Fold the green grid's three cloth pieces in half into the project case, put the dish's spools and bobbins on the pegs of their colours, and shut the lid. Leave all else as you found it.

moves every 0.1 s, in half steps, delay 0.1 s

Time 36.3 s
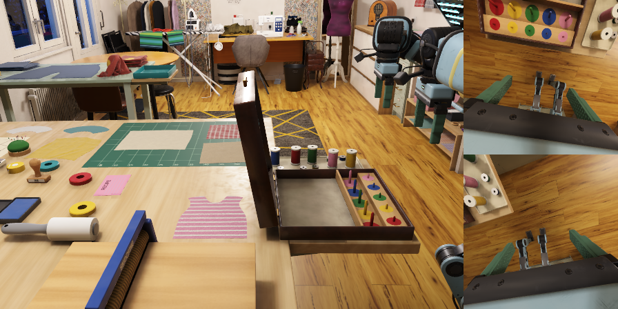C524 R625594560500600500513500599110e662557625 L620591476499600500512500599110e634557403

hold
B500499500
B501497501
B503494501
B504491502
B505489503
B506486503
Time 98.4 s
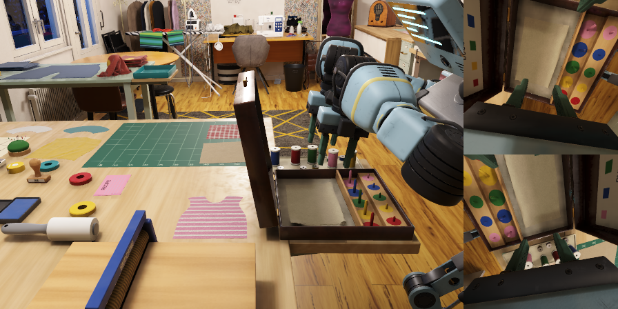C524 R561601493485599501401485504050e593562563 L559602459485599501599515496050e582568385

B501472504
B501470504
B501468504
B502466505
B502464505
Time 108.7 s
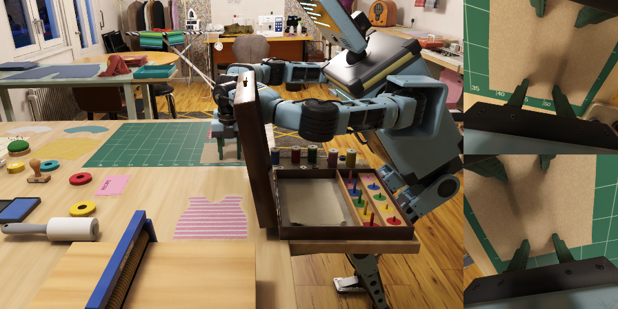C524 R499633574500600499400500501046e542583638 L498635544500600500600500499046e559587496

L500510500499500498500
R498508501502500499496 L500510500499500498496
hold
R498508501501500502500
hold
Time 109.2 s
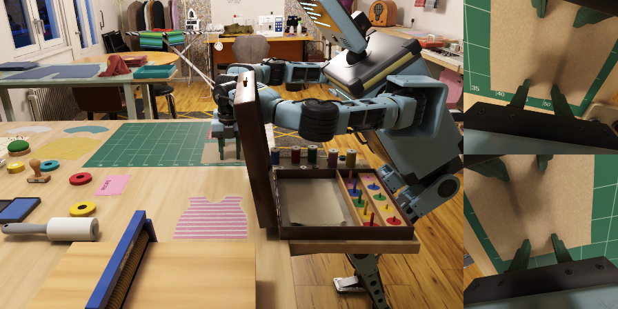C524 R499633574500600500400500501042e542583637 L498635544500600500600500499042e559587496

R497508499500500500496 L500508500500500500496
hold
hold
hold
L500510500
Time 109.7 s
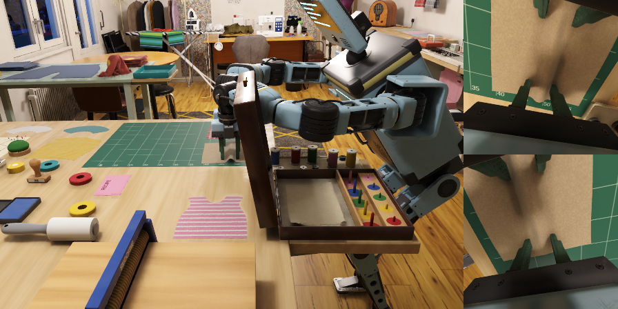C524 R499633574500600499400500501038e542583638 L498635544500600500600500499038e559587496

hold
hold
hold
hold
hold
hold
hold
hold
hold
L499508498
hold
L500510500
R498506501
hold
R497508499
hold
hold
hold
hold
hold
L499508498
hold
L500510500
hold
hold
hold
hold
hold
hold
hold
hold
hold
L499508498
hold
L500510500
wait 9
L499508498
R497508499500500500496 L499508498501500497496
L500510500
hold
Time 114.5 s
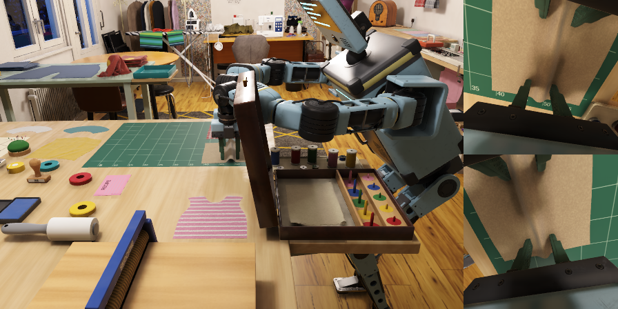C524 R499633574500600499400500501034e542583638 L498635544500600500600500499037e559587496

L500510500500500500497
hold
hold
R498508501503500501496 L500510500499500498497
hold
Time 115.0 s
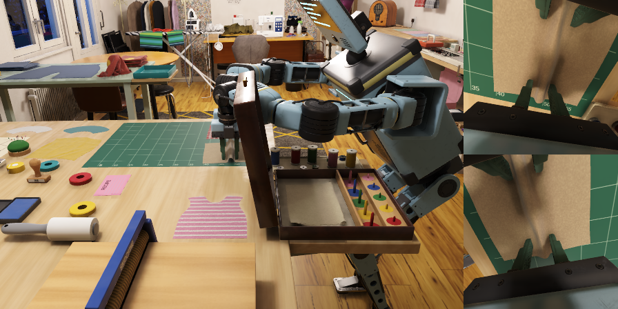C524 R499633574500600499400500501034e542583638 L498635544500600500600500499032e559587496

hold
hold
R497508499500500500496 L499508498502500499497
hold
R497508499500500500497 L500510500
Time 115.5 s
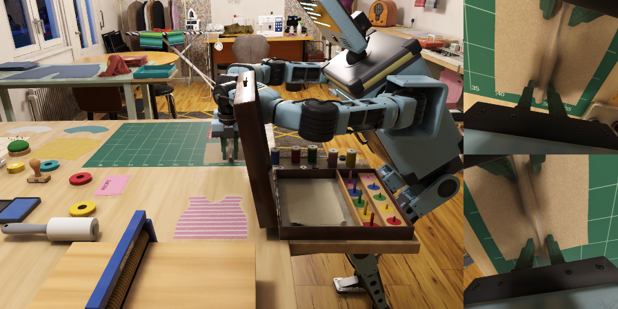C524 R499633574500600500400500501027e542583637 L498635544500600500600500499026e559587496

hold
R498508501500502500497 L499510498499500498496
hold
hold
hold
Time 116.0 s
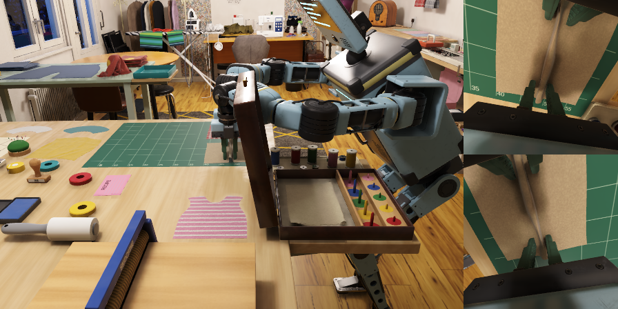C524 R499633574500600499400500502021e542583638 L498635544500600500600500499022e558587496

hold
hold
hold
L500508500
hold
L499510498
hold
hold
hold
R498510501
hold
R498508501
hold
hold
L500508500
hold
hold
L499510498
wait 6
L500508500
hold
R498510501 L499510498
hold
R498508501
hold
hold
hold
L500508500
hold
hold
L499510498
hold
hold
hold
hold
hold
L500508500
hold
L499510498
hold
hold
R497510499502500499497 L500508500500500500496
hold
R498508501 L499510498
hold
hold
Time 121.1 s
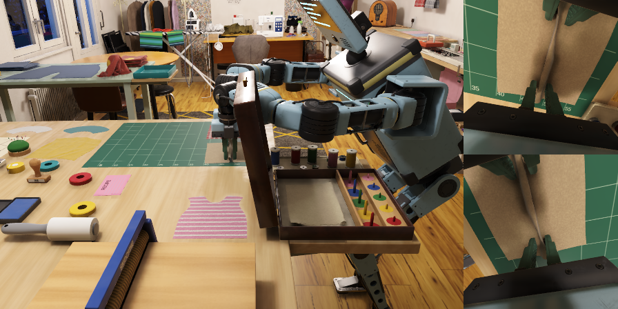C524 R499633574500600499400500502018e542583637 L498635544500600500600500499018e559587496

hold
hold
L499508498
hold
L499510498
hold
hold
hold
L499508498
R498510501
hold
R498508501 L499510498
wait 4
L499508498
hold
L499510498
hold
hold
L499508498
R498510501
L499510498
R498508501
hold
hold
L499508498
hold
hold
L499510498
hold
hold
hold
R498510501 L499508498
hold
R498508501
L499510498
hold
hold
hold
L499508498
hold
L499510498
hold
R498510501501500502496 L499508498499500498495
hold
R498508501 L499510498
hold
R498508501502500499496 L499510498502500499496
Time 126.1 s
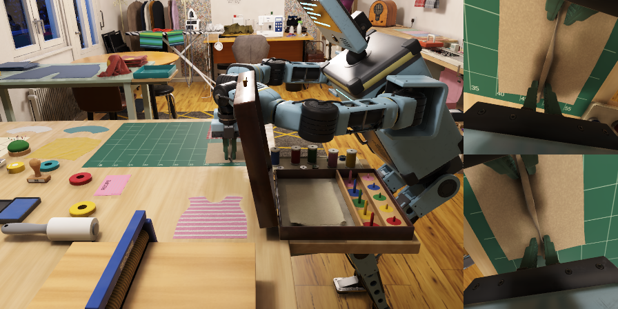C524 R499633574500600499400500502014e542583638 L498635544500600500600500499014e558587496

hold
L500508500
hold
R497508499500500500497 L500510500499500498497
hold
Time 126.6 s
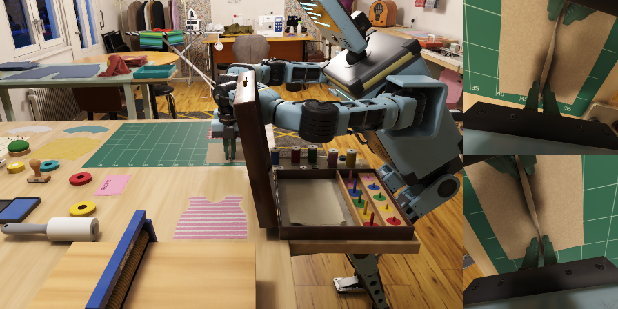C524 R500633574500600500400500502006e542583637 L498635544500600500600500499007e559588496

hold
hold
R498508501500500500495
L500508500
hold
hold
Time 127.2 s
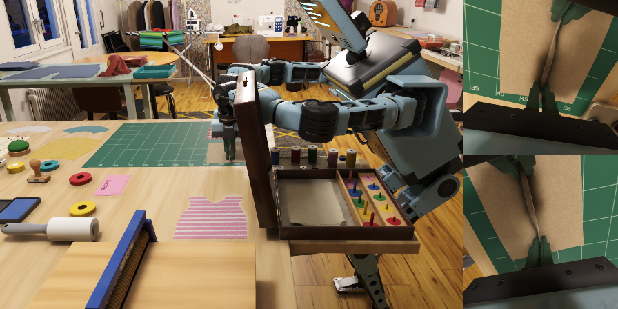C524 R500633574500600499400500502003e542583638 L498635544500600500600500499007e559588496

L499510498
hold
hold
hold
hold
hold
hold
hold
hold
L500508500
hold
L499510498
hold
hold
hold
hold
hold
hold
hold
hold
hold
L500508500
hold
L499510498
hold
hold
hold
hold
hold
hold
hold
hold
hold
hold
L500508500
hold
L499510498
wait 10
L500508500
hold
L499510498
hold
hold
hold
hold
hold
hold
R497504502 L500504500
R497498502 L500498500
R498488501 L499488498
R500478500 L500476500
R500468500 L500468500
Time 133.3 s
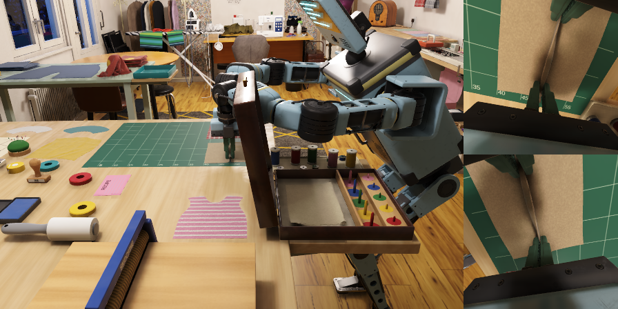C524 R499631574500600499400500502003e542582638 L498633543501600500600499499007e558587496

R500464500 L500464500
R500462500 L500462500
R500462500 L500462500
R499464498 L500464500
R500464500 L500464500
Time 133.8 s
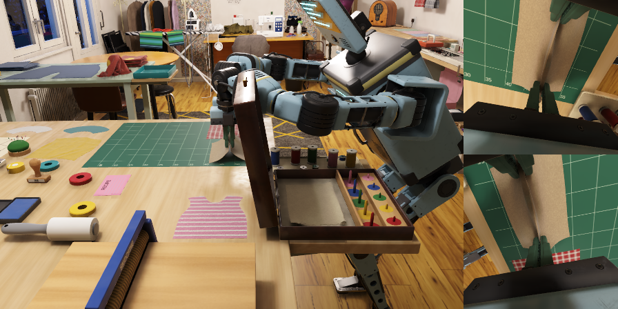C524 R499620574500600499400500501003e544577636 L498622544501600500600499499007e558582498

R500464500 L499464498
R500462500 L500462500
R500462500 L501462502e500476509
R501464502 L501462502e500474509
R501464506501500502500 L501464506499500503500e503480505
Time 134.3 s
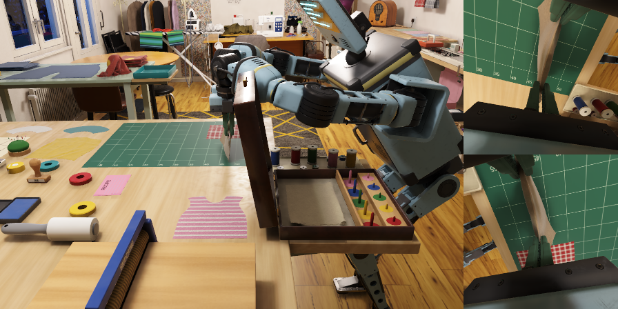C524 R499611574500600499400500501003e545573634 L498612544501600500600499499007e558578499

R502464512502500503500 L504466511e503482505
R504472519501498506500 L508472518499498507500
R504474523500496512500 L508476523500496512500
R505476525499496514500e494474550 L509476525500496512500
R507480528500496512500 L511480528500496512500
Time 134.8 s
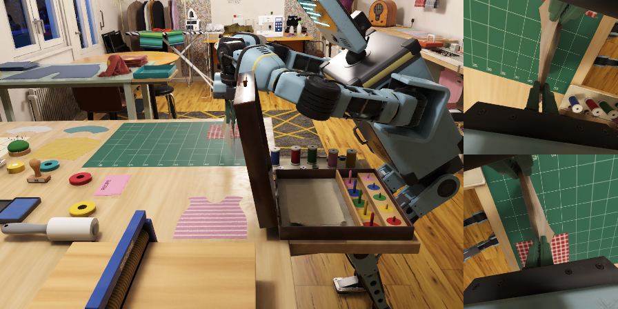C524 R500602578493600500400493499003e545568639 L500604548494600500600506501007e559573500

R505480529500496512500 L511482531500498512500
R505480529500496512500 L510480529500498512500
R505480529500496512500 L511480528500496512500
R506480527500498512500 L511482528500496512500
R506480527500498512500 L511482528500496512500
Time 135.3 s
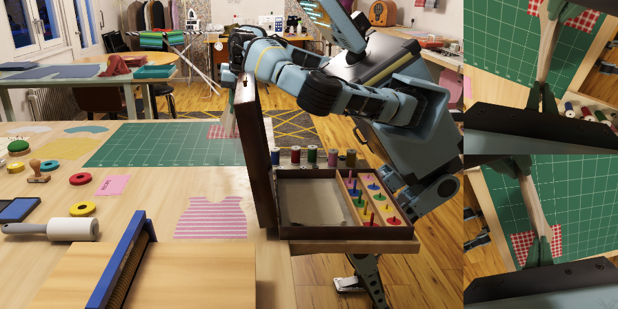C524 R502596587480598499402480496003e545562655 L503598557481598499598519504007e560569501

R505480529501496513500 L511480528500496512500
R505480529501496513500 L511480528500498512500e502482508
R507480528500496512500 L511482528500498512500e504480507
R505482525500496509500 L509484525500496512500
R505486520500498509500 L509486520500498509500
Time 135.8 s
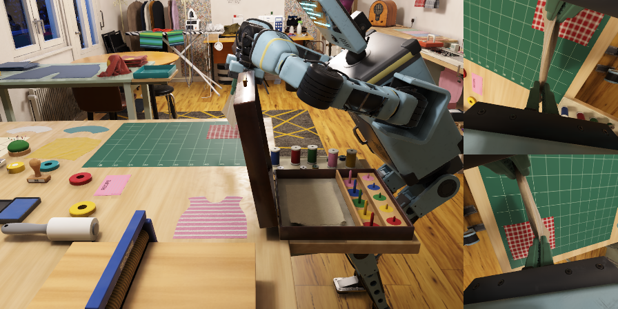C524 R504591595469595498405469492003e546559665 L506593565470595497595531507007e560565503

R503490514499498507500 L506490515499498507500
R503492510 L503492510
L501496506
hold
R498500501501500502500
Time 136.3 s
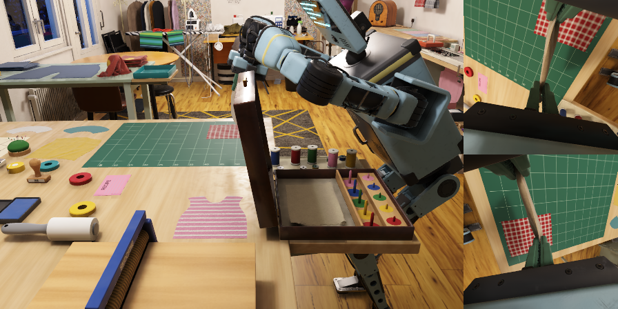C524 R505589597466594498406466492003e547558668 L507591567466594497594534508007e560564504

hold
R500500500
hold
hold
hold
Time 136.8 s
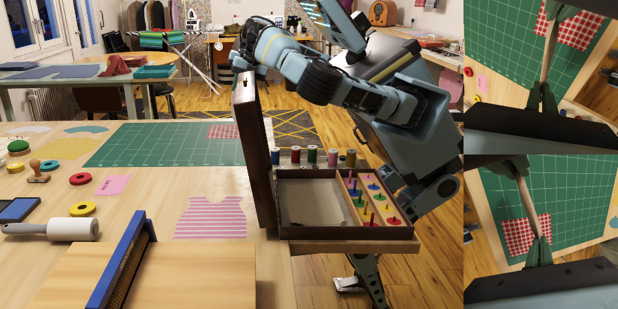C524 R504589597466594498407465492003e547558668 L507591567466594497594534508007e560564504

R500502500
hold
hold
hold
hold
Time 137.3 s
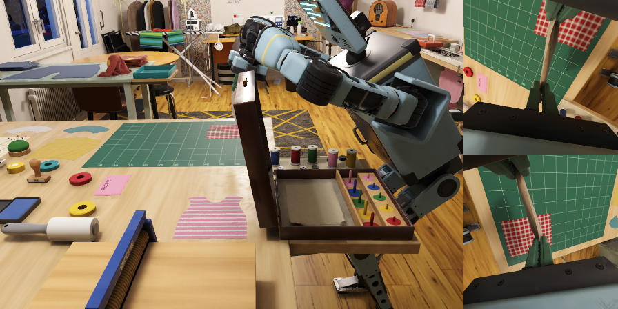C524 R504589597466594498407465492003e547558668 L507591567467594497594534508007e560564504

B496503498
B488510494
B480517489
B473523486
B467529483
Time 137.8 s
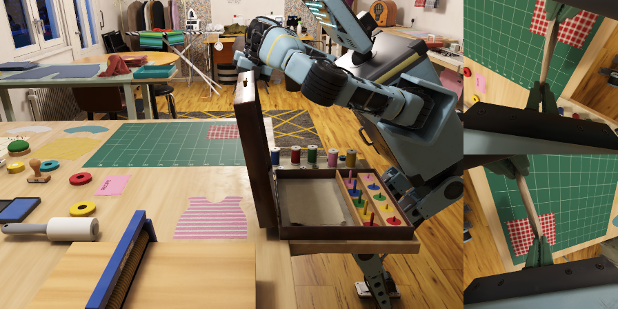C524 R513590595466594499406466494003e557558665 L514591566467594498594533505007e566564501

B463532482
B461534480
B460534480
B462533480
B465530482
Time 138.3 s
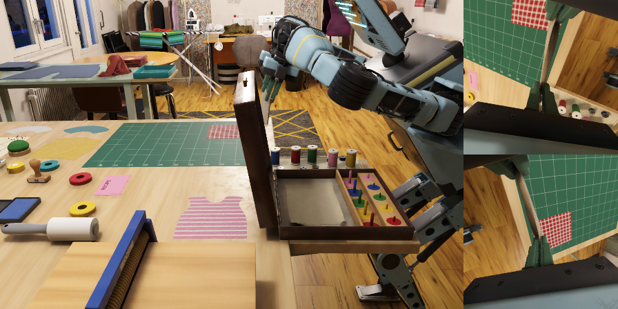C524 R533589589465594501406465501003e579558657 L533591559466594500594534499007e578564493

B469527484
B475521487
B482515490
B490509494
L497502502
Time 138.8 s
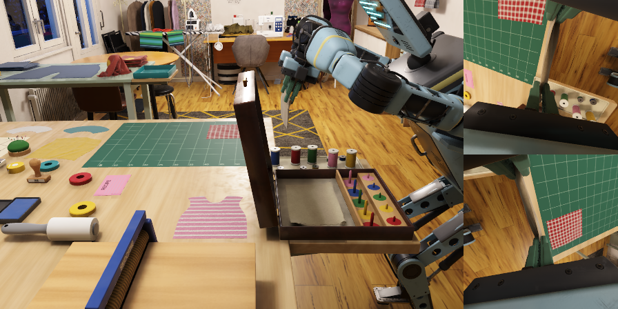C524 R548589584465594503406465505003e599558649 L546591554466594502594534494007e589564485

B501502500
B501505501
B500509500
B499512500
B500516500
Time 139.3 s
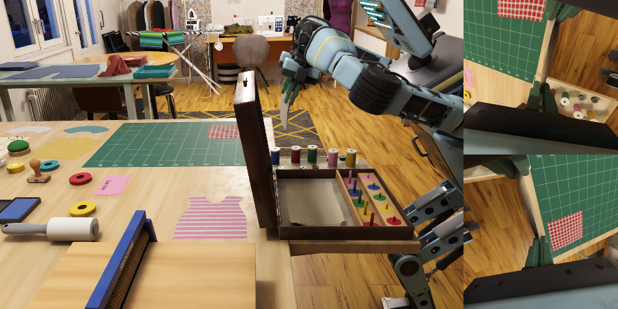C524 R548589580466594503406465505003e600558645 L546591550466594502594534494007e589564480

B500519500
B500521500
B500524500
B500527500
B501529500
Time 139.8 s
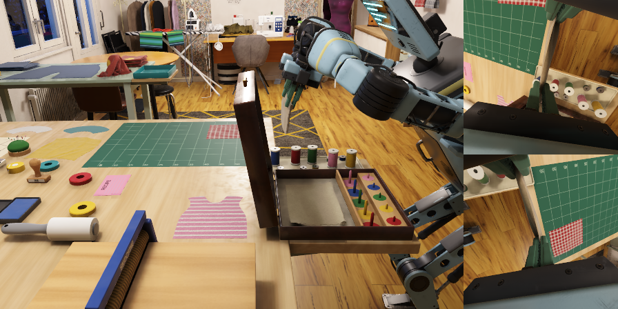C524 R547589568466594503406465506003e599558632 L545591538466594502594534494007e588564468

B501531500
B501532500
B500534500
B500535500
B501537500
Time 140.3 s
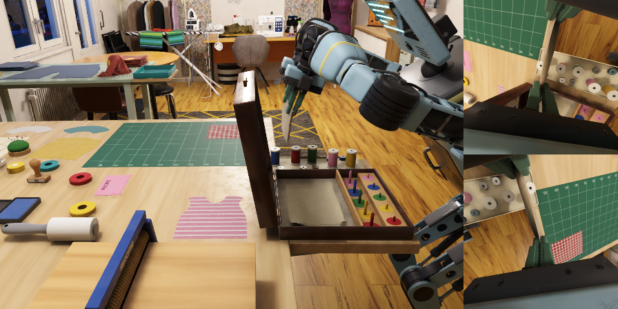C524 R545589550466594503406465505003e597558614 L543591520466594502594534494007e587564450

B501538500
B501538500
B501538500
B501539500
R500500500 B501539500
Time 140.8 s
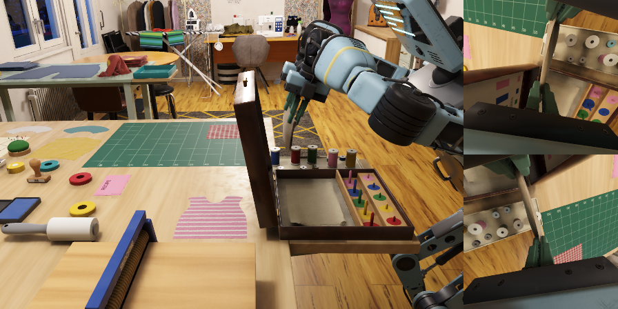C524 R543589529466594503406465506003e596558593 L541591499466594502594534494007e585564429

B500538500
B500536500
B501536500
B501534500
B501533500
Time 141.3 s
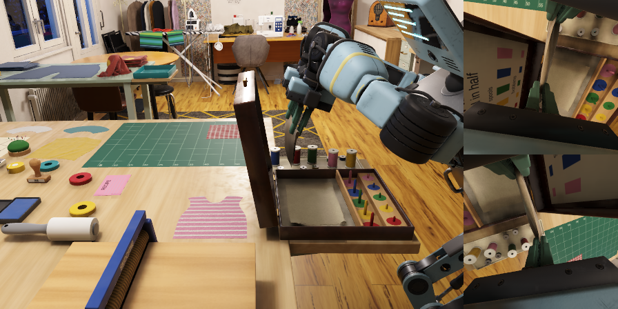C524 R542589510466594503406465505003e594558577 L540591480466594502594534494007e583564412

B500531500
B500529500
B501527500
B501524500
B500521500
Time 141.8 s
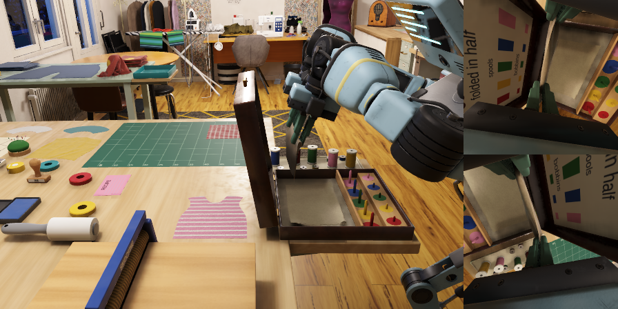C524 R540589493466594503406465505003e592558557 L538591463466594502594534494007e582564393

B500519500
B500516500
B500513500
B500509500
B501506500
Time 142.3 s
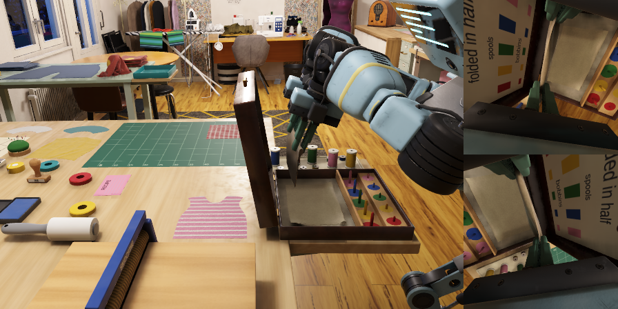C524 R540589484466594503406465505003e592558549 L538591455466594502594534494007e581564385

hold
hold
hold
hold
hold
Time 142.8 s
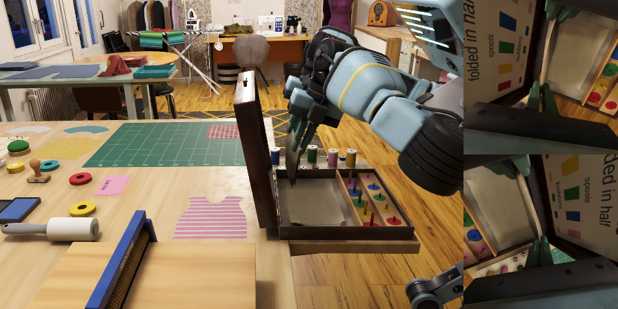C524 R540589484466594503406465505003e592558549 L538591454466594502594534494007e581564384

hold
hold
hold
R500502500 L500502500
R500506500 L500506500
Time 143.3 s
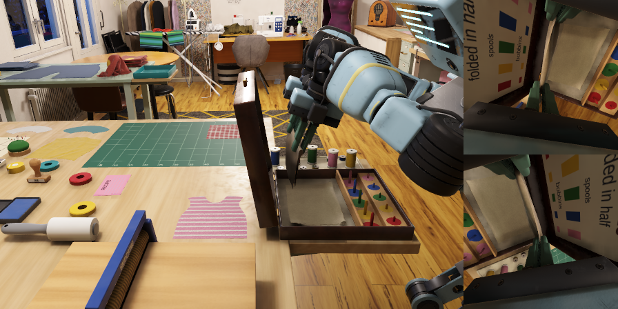C524 R540589484466594503406465505003e592558549 L538591454466594502594534494007e581564384

R500512500 L499512498
R499516498 L499516498
R497520499 L499520498
R497522499 L499522498
R499522498498500501500 L497522499501500502500
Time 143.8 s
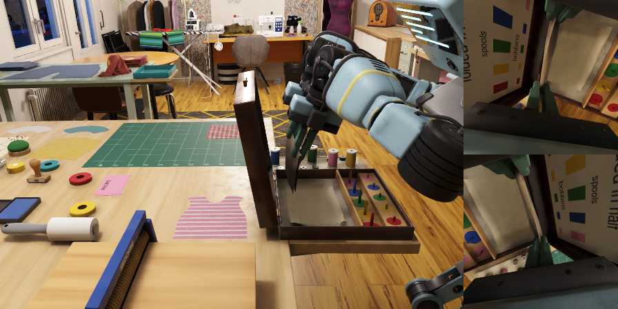C524 R539594484466594503406466505003e591560549 L537595454466594502594534494007e580566383

R499522498 L497522499
R499524498 L499524498
R497524499 L498524497
R497524499 L498524497
R499524498 L499522498
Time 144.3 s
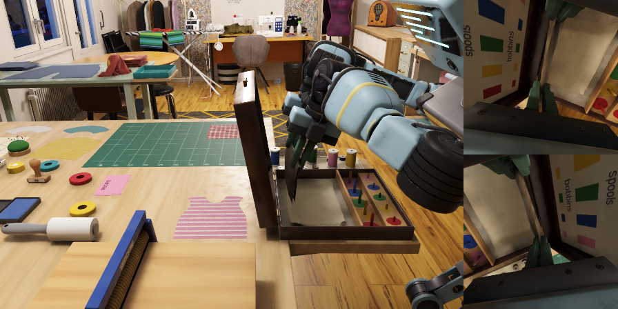C524 R539601483465594502406465506003e590564550 L537602453466594502594534494007e580570381

R499522498 L499522498
R497522499 L499524498
R500524500499500503500 L501524497499500503500
R502524499e501502506 L502522499
R506520499e501502506 L506520499501500502500
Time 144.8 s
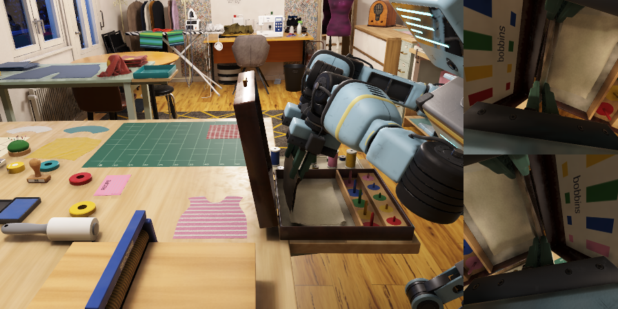C524 R538607483464593502407464506003e589567551 L537608453465593502593536494007e579573380

R509518500499500503500 L510520497501500502500
R513518499 L512518498500500504500
R516516500500500504500 L516516500
R518512499 L518512499499500503500e504496491
R521510500500500504500 L520512498500500504500
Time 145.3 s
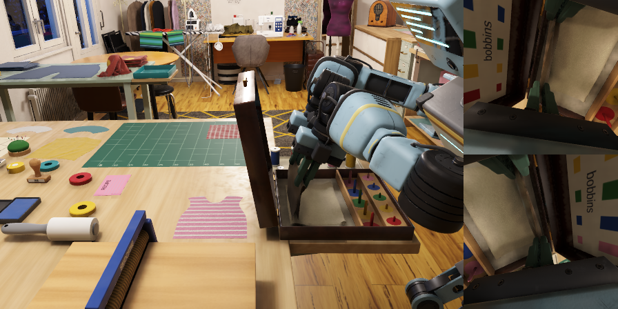C524 R542612483462592502408462506003e589569554 L540613453462592502592538494007e579575377

R519510501500500504500 L520510498500500504500
R518510499500500504500 L520510498499500503500
R518512499502500503500 L520512498500500504500
R518512499500500504500 L518512499
R518512499500500504500 L517512497500500504500
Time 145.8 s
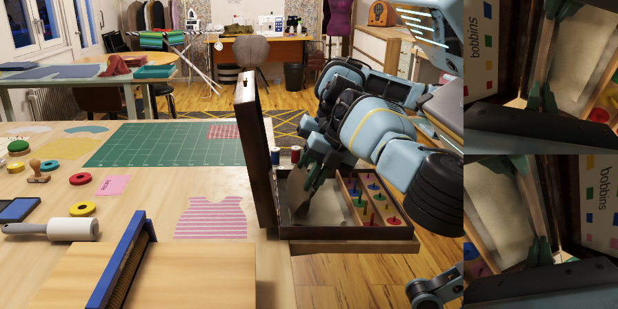C524 R547614482458591502409458505003e590569555 L545616452458591503590542494007e580576375

R519514501500500504500 L520512498
R518514499500500504500e502496503 L520514498500500504500
R518514499500500504500 L517514497
R518512499500500504500 L517514497499500503500
R518514499502500503500 L518516499500500504500
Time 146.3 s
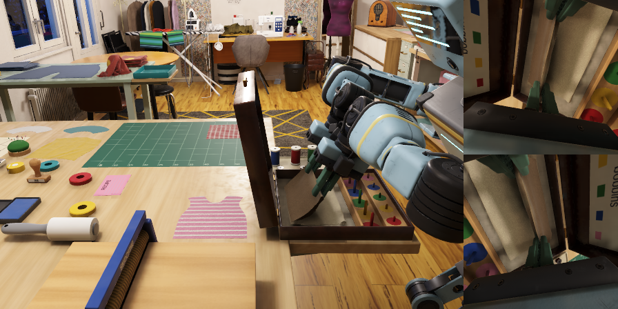C524 R552618482454589502411454505003e590569556 L550619452454589503589546494007e580577374

R518514499502500503500 L518514499
R518514499500500504500 L517514497499500503500
R516514500500500504500 L517514497500498504500
R516514500500500504500 L518514499
R516514500 L517514497499500503500
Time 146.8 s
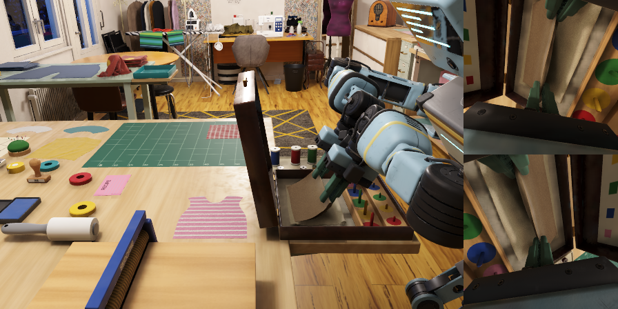C524 R557622482450587503413450505003e590571557 L556624452451587503587549495007e580579373

R516514500499500503500 L515516498499500503500
R513514499500500504500 L513514499499500503500
R512512500 L512512498499500503500
R509508500501500502500 L508508498
R506506499 L506506499501500502500
